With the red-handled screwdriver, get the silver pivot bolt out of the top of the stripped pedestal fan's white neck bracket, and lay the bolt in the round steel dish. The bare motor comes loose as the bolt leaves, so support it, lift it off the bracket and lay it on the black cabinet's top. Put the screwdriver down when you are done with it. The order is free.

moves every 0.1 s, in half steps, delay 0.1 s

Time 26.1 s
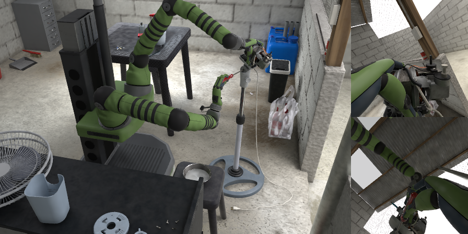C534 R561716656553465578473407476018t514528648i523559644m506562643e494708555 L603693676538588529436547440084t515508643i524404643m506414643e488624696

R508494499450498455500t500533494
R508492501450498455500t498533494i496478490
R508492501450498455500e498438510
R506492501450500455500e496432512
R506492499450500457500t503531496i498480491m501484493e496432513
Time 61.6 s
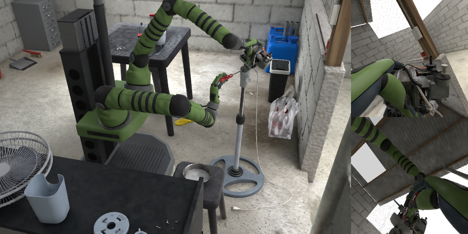C534 R560716657560470574478405479012t507533646i522552642m505567644e496696560 L603693676538588529436547440084t515508643i523404643m505414643e488624696

R503498505
R501498504
R501498504
R503498505
L496490497
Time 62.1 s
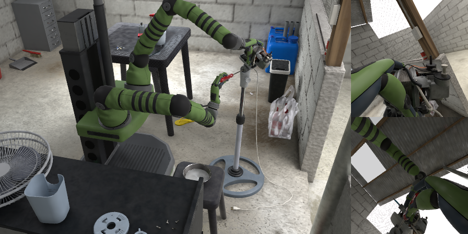C534 R560716658560470574478405479012t507533646i522552642m505567644e496696561 L603693676538588529436547440084t515508643i523404643m505414643e488624696

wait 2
R503498505494500497500
R505498505489500492500
R506498503479500480500
R508498501470500473500
R508498499459500465500
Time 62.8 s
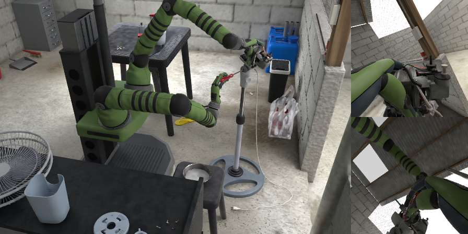C534 R561716658558472576472405486012t508533646i522552642m505567643e496693562 L603693676538588529436547440084t515508643i523404643m505414643e488624696

R508498499454498460500
R508496499452498458500t499526496i499497499m501474487
R508496499454498460500
R506496501459500465500t496526495m502477489
R506496501464500470500
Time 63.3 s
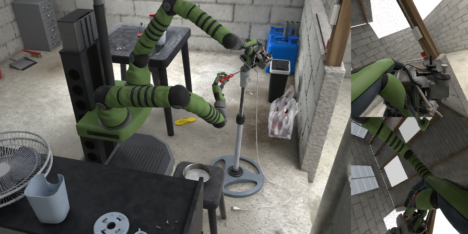C534 R562717657551481584446417514012t511533647i522553643m504567643e494682564 L603693676538588529436547440084t515508643i523404643m505414643e488624696

R504496503477500480500
Rt495525495
hold
hold
Lt503467502i498516502m500519494
